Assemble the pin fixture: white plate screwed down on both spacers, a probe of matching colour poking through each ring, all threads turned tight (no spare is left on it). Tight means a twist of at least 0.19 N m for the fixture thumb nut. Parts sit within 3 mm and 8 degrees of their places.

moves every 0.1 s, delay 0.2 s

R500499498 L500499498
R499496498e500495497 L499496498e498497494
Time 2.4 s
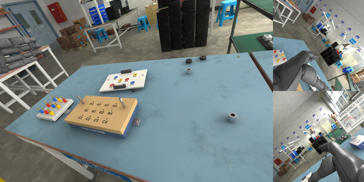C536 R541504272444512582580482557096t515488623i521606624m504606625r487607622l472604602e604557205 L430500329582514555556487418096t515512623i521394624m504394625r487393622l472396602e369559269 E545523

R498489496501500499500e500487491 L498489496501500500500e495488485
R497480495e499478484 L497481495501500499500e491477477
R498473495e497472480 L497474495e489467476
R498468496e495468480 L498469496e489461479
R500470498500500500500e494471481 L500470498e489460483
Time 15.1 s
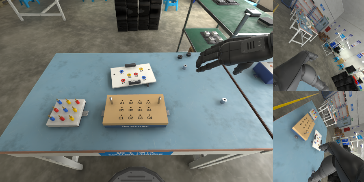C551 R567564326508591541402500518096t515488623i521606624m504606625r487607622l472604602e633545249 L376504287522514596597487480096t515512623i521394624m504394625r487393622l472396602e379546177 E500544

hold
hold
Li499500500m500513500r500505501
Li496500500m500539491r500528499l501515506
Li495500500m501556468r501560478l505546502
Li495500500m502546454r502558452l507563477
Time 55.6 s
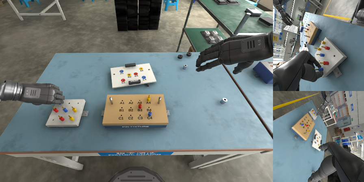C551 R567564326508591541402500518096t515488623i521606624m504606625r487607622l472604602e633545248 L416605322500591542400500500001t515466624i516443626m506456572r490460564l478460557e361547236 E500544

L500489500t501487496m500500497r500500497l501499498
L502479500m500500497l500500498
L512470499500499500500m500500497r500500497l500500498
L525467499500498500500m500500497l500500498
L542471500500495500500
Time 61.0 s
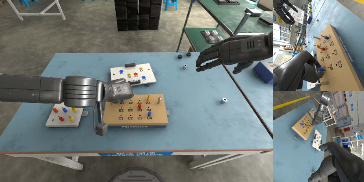C551 R567564326507591541402500518096t515488623i521606624m504606625r487607622l472604602e633545248 L485597321486590541406501466005t516468624i516441626m507455562r490457556l478458551e390544291 E500544

L487458495t499503500i499495499m500503506l501502505
L477464492500502500500i500498500m500501507r500501506l501501503
L471477490499508500500m500500503r500500504l501502504
L469489490499514500500m500500502r500499503l501501504
L464500488499518500500m500500502r500500502
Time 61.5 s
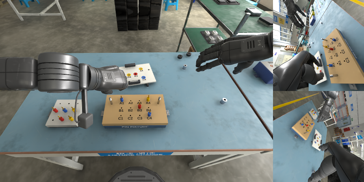C551 R567564326507591541402500518096t515488623i521606624m504606625r487607622l472604602e633545248 L478581319488590542405501469012t515472624i515434626m507457570r490459562l478461555e382536283 E500544

L457505487499520500500r500500502l500500503
L451509484498520500500m500500502
L448511483498520501500m499500502r500501501
L447513483499520501500m499500502r500501501
L447513484499520501500
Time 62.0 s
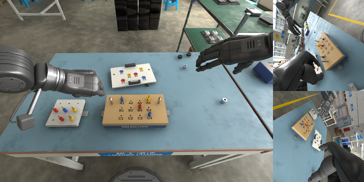C551 R567564326507591541402500518096t515488623i521606624m504606625r487607622l472604602e633545248 L458583313501591541400501500012t515472624i515434626m507457572r490459565l478461560e366542258 E500544

L450513485498520501500m500499501
L455511486498520501500
L463510489498520501500
L470510491498519501500
L472515491499513501500
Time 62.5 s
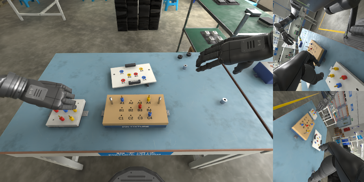C551 R567564326508591541402500518096t515488623i521606624m504606625r487607622l472604602e633545249 L435589306514592537406501534012t515472624i515434626m506456574r490460566l478461560e361546238 E500544

L472521491
L480525493
L490527496
L498524499
L500520500
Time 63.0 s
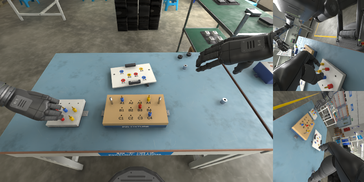C551 R567564326508591541402500518096t515488623i521606624m504606625r487607622l472604602e633545249 L425600303517592535409500542012t515472624i515435626m506456574r490460566l478461560e361547233 E500544

L500512500
hold
hold
hold
hold
L501499500
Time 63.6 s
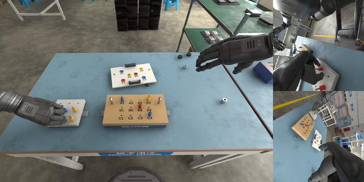C551 R567564326508591541402500518096t515488623i521606624m504606625r487607622l472604602e633545249 L425605303516592535409500542012t515472624i515435626m506456574r490460566l478461560e361547233 E500544

L502499501
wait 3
Lt500498500i500503500
Lt500496500i500505500
Lt500496500i500506500
Lt500496500i500506500
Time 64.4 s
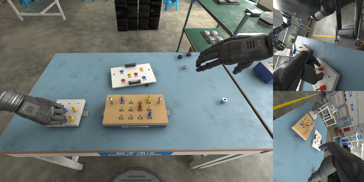C551 R567564326508591541402500518096t515488623i521606624m504606625r487607622l472604602e633545249 L426605303516592535409500542009t515470624i516437626m506456574r490460566l478461560e361547234 E500544

Lt500496500i501506500
Li501506500
Lt500501500i501503499
Lt500496498i501507497m500500499r500500499l501499499
Lt501490497i502511496m500500497r500500497l501500497
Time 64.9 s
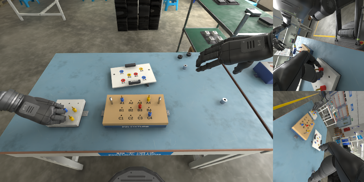C551 R567564326508591541402500518096t515488623i521606624m504606625r487607622l472604602e633545249 L426605303516592535409500542003t515467624i516442627m506456574r490460566l478461560e361547234 E500544

Lt501486496i502513495l501500497
L500498500m500500497r500500497l501500497
L500489500i502513495m500500497r500500497l501500497
L500478500t502489496m500500497
L504465500m500500497r500500497l500500498
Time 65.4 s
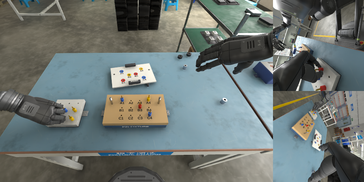C551 R567564326508591541402500518096t515488623i521606624m504606625r487607622l472604602e633545249 L426604303516592535409500542001t515466624i516443625m506456570r490460562l479461556e361547234 E500544

L511457500m500500497l500500498
L525459500m500500497r500499497l500499498
L538468501
L551482501t502488497m500500497r500499498l500499499e504493536
L560492502e508492544
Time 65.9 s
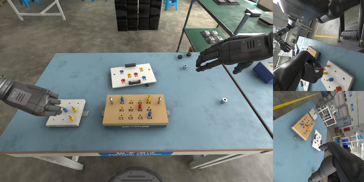C551 R567564326508591541402500518096t515488623i521606624m504606625r487607622l472604602e633545249 L434587303516592535409500542002t515466624i517444625m506456566r490459558l479460553e361546238 E500544

L564499501e512490550
L564502501m500499499r499499499l500499499e517491554
L564503501e524489558
L563503501
L559507501
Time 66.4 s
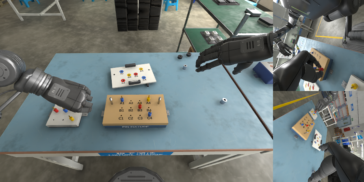C551 R567564326508591541402500518096t515488623i521606624m504606625r487607622l472604602e633545248 L466586304516592535409500542002t515466624i517444625m506455563r490458556l478459551e368541262 E500544

L551512500
L535517500
L519518500t503488496i501512496r500499499l500499500
L506512500
hold
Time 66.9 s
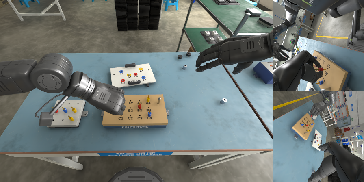C551 R567565326507591541402500518096t515488623i521606624m504606625r487607622l472604602e633545248 L484592304516592535409500542002t515466624i516444626m506455563r490458556l478458551e381540281 E500544

L499500499
hold
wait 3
L498499499
hold
hold
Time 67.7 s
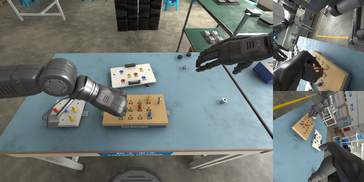C551 R567564326507591541402500518096t515488623i521606624m504606625r487607622l472604602e633545248 L484593304516592535409500542002t516466624i516443626m506455563r490457556l478458551e381541282 E500544

hold
L500502499
L501504499t502487496i502514495
L501506499
L500505499
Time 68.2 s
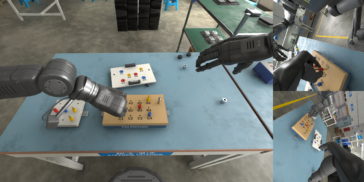C551 R567564326507591541402500518096t515488623i521606624m504606625r487607622l472604602e633545248 L485594304516592535409500542002t516466624i516443626m506455563r490457556l478458551e381542282 E500544

L500506499
L499505499
hold
hold
L500500499
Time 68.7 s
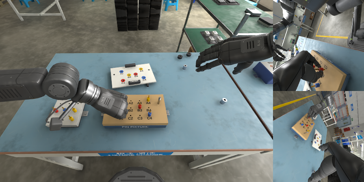C551 R567564326507591541402500518096t515488623i521606624m504606625r487607622l472604602e633545248 L485597304516592535409500542002t516466624i516443626m506455563r490457556l478458551e381543282 E500544

hold
hold
L499503500t503480492i504521490
L499507501499500500500t504473488i506527486e500500501
L500509500i505528486
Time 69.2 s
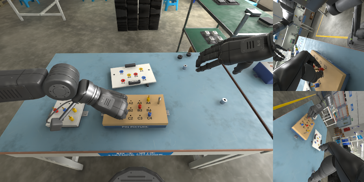C551 R567564326507591541402500518096t515488623i521606624m504606625r487607622l472604602e633545248 L485597304516592535409500542001t516465624i516444625m506455563r490457556l478458551e381543282 E500544

L500509500t504472488i505528486
hold
L499505499i505528486
hold
hold
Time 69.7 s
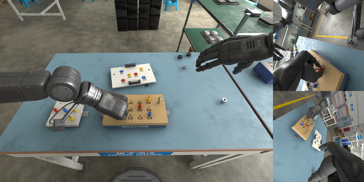C551 R567564326508591541402500518096t515488623i521606624m504606625r487607622l472604602e633545249 L485599304516592535409501542001t515465624i516444625m506455563r490457556l478458551e382543283 E500544

L499502500t504479492i504521491
L499500500t501493498i501508498
Lt500501500i500499500
L500498500t500502500
L500493500t500502500i500499499
L499484500t500502500i500498500
L497469500t500505500i499493500m500500502r500501501l500501501
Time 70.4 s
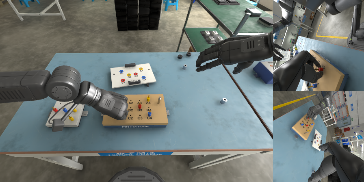C551 R567564326507591541402500518096t515488623i521606624m504606625r487607622l472604602e633545248 L485599304516593534409500542004t515468624i516442626m506455563r490457556l478458551e382543283 E500544

L494459499i499493500m500499504r500501502l500500503
L483459498500499499500t500502501m500501505r500502506l500501504
L470468497501497500500m500502507r500501504l501502506e478491470
L455485497501493500500r500503504l501502503e471499456
L446499497501491500500m500500505r500502503l501500502e466507444
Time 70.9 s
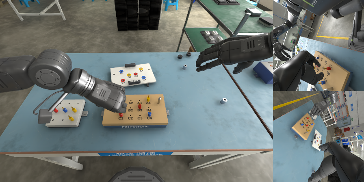C551 R567564326507591541402500518096t515488623i521606624m504606625r487607622l472604602e633545248 L481584304516593534409501541012t515472624i515435625m506455568r490459560l478459554e376538276 E500544

L441511496501490500500m500500502r500501503l500500502
L441516496501490500500m500500502
L442519496501490500500
L445519497502489500500r500499501l501501501
L451522498502492500500r500499501
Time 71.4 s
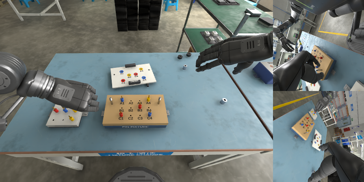C551 R567564326507591541402500518096t515488623i521606624m504606625r487607622l472604602e633545249 L452587303511592539403501525011t515472625i515434625m507457573r490461564l478460559e363544248 E500544

L460525498501495501500r500499501
L474528499
L488527500r500500501
L497525500
L500521500
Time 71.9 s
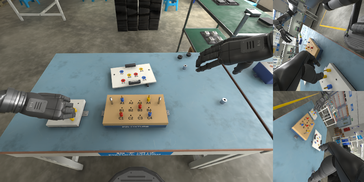C551 R567564326508591541402500518096t515488623i521606624m504606625r487607622l472604602e633545249 L436598303507591541402500517011t515472625i515434625m507457574r490460565l479461559e361547231 E500544

L501513500
hold
hold
hold
hold
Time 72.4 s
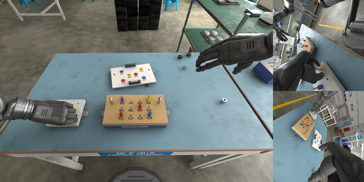C551 R567564326508591541402500518096t515488623i521606624m504606625r487607622l472604602e633545249 L435605303507591541402500517011t515472625i515434625m507457574r490460566l479461560e361547232 E500544

hold
L501499500
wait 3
Lt500495500i500503500
Lt500493500i500505500
Li500505500
Lt500494499i500505500
Lt501494499i501505500
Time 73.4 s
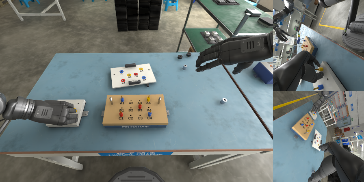C551 R567564326508591541402500518096t515488623i521606624m504606625r487607622l472604602e633545249 L435605303507591541402500518005t515467625i515438626m507457574r490460566l479461560e361547232 E500544

Lt500499500i500502500
Lt501495498i501506498r500499499
Lt501490496i501510496m500500497r500500497l500500498
L500498500t501486495i502513495l501500497
L500490500m500500497r500500497
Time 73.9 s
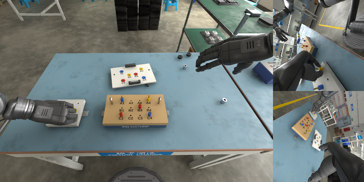C551 R567564326508591541402500518096t515488623i521606624m504606625r487607622l472604602e633545249 L435605303507591541402500518001t515464625i516441626m507457574r490460566l479461559e361547232 E500544

L502481500t501487496m500500497r500500497l501499497
L511473502m500500497r500500497
L522472504m500500497r500500497l500500498
L536475507500505500500m500500497r500500497l500500498
L546483508500510500500e508494552
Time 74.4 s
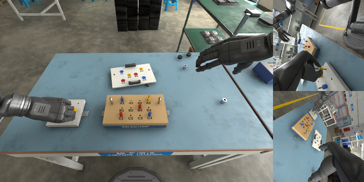C551 R567564326508591541402500518096t515488623i521606624m504606625r487607622l472604602e633545249 L439596304507591541402500517000t515463624i516441625m507456568r490460560l479460555e361547235 E500544

L553488510500512500500m500500497r500499498l500499498e514490562
L555491510500511500500e520488564
L557492510500510499500
L557493509500510499500m500499498r500499499l500499499
L557492510500511499500
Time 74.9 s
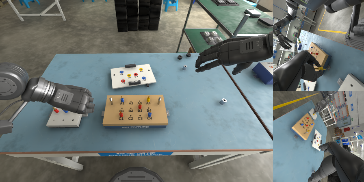C551 R567565326508591541402500518096t515488623i521606624m504606625r487607622l472604602e633545249 L464591308513591539406499534000t515463624i516441625m507456565r490459558l479459552e368543263 E500544

L555494509500512500500e539492555
L550498508501510500500r499499499l500499499e539493547
L543504507501507499500e535496537
L528510504
L515513502500501499500
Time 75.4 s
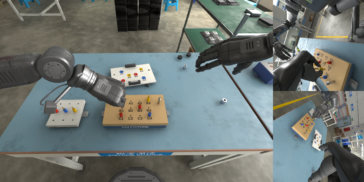C551 R567565326508591541402500518096t515488623i521606624m504606625r487607622l472604602e633545248 L488589312519591536412499548000t515463624i516441625m507455563r490458556l478458551e386539287 E500544

L504510500
hold
hold
hold
hold
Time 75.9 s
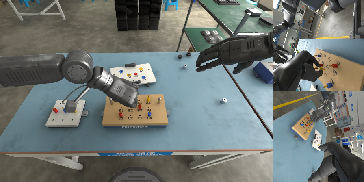C551 R567564326508591541402500518096t515488623i521606624m504606625r487607622l472604602e633545248 L494593313521591536413500550000t515463624i516441625m507455563r490458556l478458551e390541290 E500544

hold
L499499498
L498499498
hold
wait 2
L500501499
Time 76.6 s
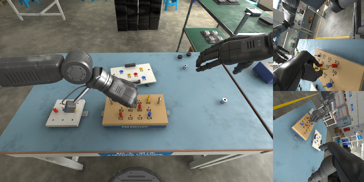C551 R567564326507591541402500518096t515488623i521606624m504606625r487607622l472604602e633545248 L493593312521591536413500550000t515463624i516441625m507455563r490458556l478458551e389541290 E500544

L500503499t502486495i502513495r500499500
L499505499
L499505499
L499505499
L499505499
hold
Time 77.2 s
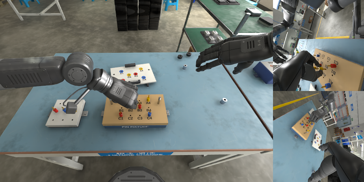C551 R567564326507591541402500518096t515488623i521606624m504606625r487607622l472604602e633545248 L493595312521591536413500550000t515463624i516441625m507455563r490457556l478458551e389542290 E500544

hold
hold
L499503500499500499500t502484494i503517494
L498507501498500497500t504475489i505525488
L498510501t504472488i506527487
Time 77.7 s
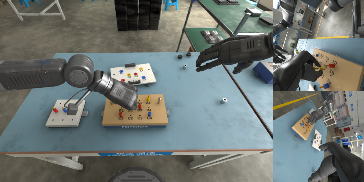C551 R567564326507591541402500518096t515488623i521606624m504606625r487607622l472604602e633545248 L493597313521591535413501549000t515463624i516441625m507455563r490457556l478458551e389543290 E500544

L499509500
L500506499
hold
hold
hold
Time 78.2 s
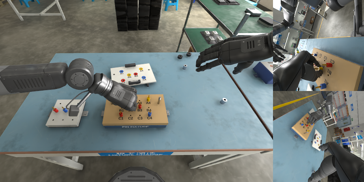C551 R567564326508591541402500518096t515488623i521606624m504606625r487607622l472604602e633545249 L493599313523591534413504549000t515463624i516442625m507455563r490457556l478458551e389546290 E500544

L499502499t502486495i503514495
L499500499t499500500i500501500
Lt500501500i500499500
L500498499t500502500i499499500
L500492499i500498500
L500483499t501502500i500498500
L500471499t501506500i500495500m500502503r500501502l501502502e500485499
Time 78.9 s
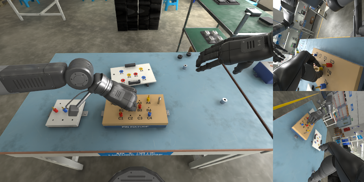C551 R567564326507591541402500518096t515488623i521606624m504606625r487607622l472604602e633545248 L493598313523591534413503549004t514466624i516439625m507455563r490457556l478458551e389545290 E500544

L499463499t500506500m500503504r500502506l500501502e499481498
L499465499i500498500m500501507r500501505l500501504e499484498
L499474499r500501503l500501503e500489499
L499485499m500500503r500500502l501502504e502493500
Lm499500502r500500502l501502503
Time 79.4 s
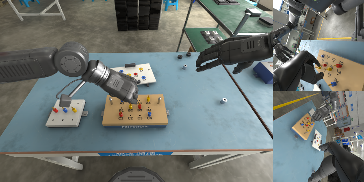C551 R567564326507591541402500518096t515488623i521606624m504606625r487607622l472604602e633545248 L493584313523591534413503549011t515472624i516435625m507457570r490459562l478460555e388539289 E500544

L500498499i499500500m499500502r500500502l501501504
Lm500500502r500500502l500500502
Lm500500502r500500502
L499499499l500500501
Lm500499502 B500499500
Lr500501501 B503492501
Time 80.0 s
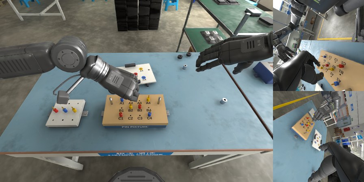C551 R567564326507591541402500518096t515488623i521606624m504606625r487607622l472604602e633545248 L493583313523591534413503549011t515472624i515435625m506458573r490459565l478461559e389538289 E500544

B509479502
B516463503
B521452503
B523448503
B522449503
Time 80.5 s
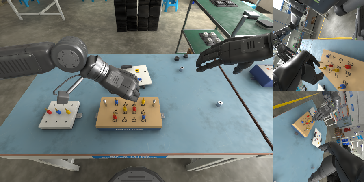C551 R568564326508591542402500518096t515488623i521606624m504606625r487607622l472604602e631545247 L494583313523591534413503550011t515472624i515435625m507457574r490460566l478461560e387538289 E500544

B518457503
B513469502
B507484501
hold
hold
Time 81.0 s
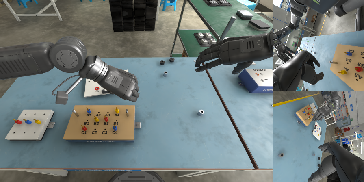C551 R566565326507591541402500517096t515488623i521606624m504606625r487607622l472604602e631545248 L492583312523591534413503550011t515472624i515435625m507457574r490460566l478461560e386538288 E500544

hold
hold
hold
hold
hold
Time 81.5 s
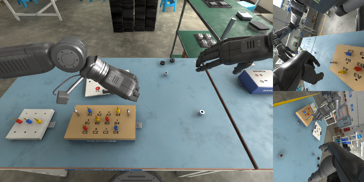C551 R567564326507591541402500518096t515488623i521606624m504606625r487607622l472604602e633545248 L493583313523591534413503549011t515472624i515435625m507457574r490460566l478461560e389538289 E500544

hold
hold
Rm500497500
Ri498500500m500480498r500487501l500497502
Ri496500500m500453483r500460494l502476507
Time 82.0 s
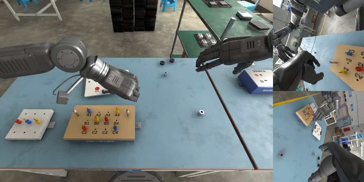C551 R567564326507591541402500518096t515488623i521606624m504606625r487607622l472604602e633545248 L493583313523591534413503549011t515472624i515435625m507457574r490460566l478461560e389538289 E500544

Ri495500500m502444459r502439468l506444494
Rm503461454r503449451l507439465
Ri498500500m502485467r502476453l504462454
Rr501496474l501491465
Rl500500488
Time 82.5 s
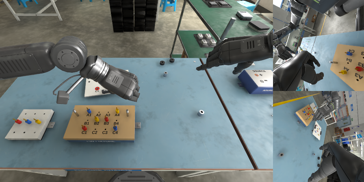C551 R567564326507591541402500518071t515488623i516604624m506544578r490540576l479537575e633545248 L493583313523591534413503549011t515472624i515435625m507457574r490460566l478461560e389538289 E500544

Rt500501500i500499500l501501495 Lt500501500i500499500
R499501498t500506501i500493501 L504500504t500505500i500495500
R500503497t500511501i500489501 L510501512500499500500
R500507495500499500500t500515501i500486501 L519504524501498500500
R500509494500498500500t500513500i500486500 L527506534501497500500
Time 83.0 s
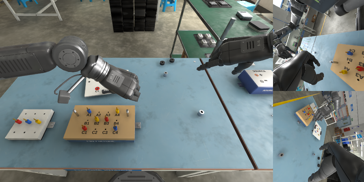C551 R567565326508591541402500518062t515494624i516598625m506544574r490540566l479539560e633545248 L495584315523591534413503549017t515475624i515431625m507457574r490460566l478461560e391538291 E500544

R500512492499498500500t500512500i500487500 L533507542502496500500e538502526
R500514491499498500500t500513500i500487500 L536507545502496500500e543501526
R500518489499497500500t500514500i500488500 L537507546502496500500e545503524
R500521487500496500500t500511500i500489500 L538508546502496500500e548507522
R500521487500496500500t500508500i500495500 L537508547502496500500e549509519
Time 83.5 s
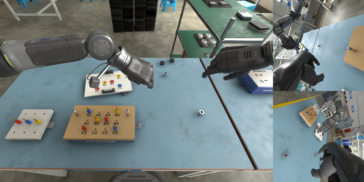C551 R567572322506591541401500514030t515515624i516577625m506544574r490540566l479539560e634546243 L511587334520591537410502544018t515476624i515430625m507457574r490460566l478461560e408540302 E500544

R499522486500496500500t500501500i500497500 L538508548502496500500e553510517
R499523486499496500500t500502500i499499500 L537508547502496500500e555511514
R500523487499496500500t500503499i500495499r500500499l500500499 L537508546503495500500e558511510
R500523487499496500500t499500500i499500500r500500499 L534510544503496500500e559513506
R500523488499495500500t500504499i500496499 L530515539502497500500e558515501
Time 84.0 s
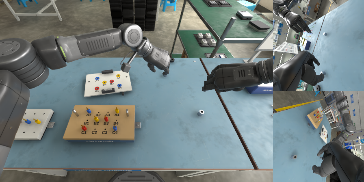C551 R567583316503591540400500508020t515522624i515570625m506544574r490540566l479539560e635547236 L529592357517590540408501538018t515476624i515430625m507457574r490460566l478461560e434544309 E500544

R499522489499496500500t501512498i501489498m500500497r500500498l500501498 L521518527
R499521490t500499500i500501500m499500500r500500501l500501500 L512519515501499500500
R499518491500499500500t500497501m500500501r500500501l500500501 L503513506
R499517492 L500506502
R499515494 L499500500
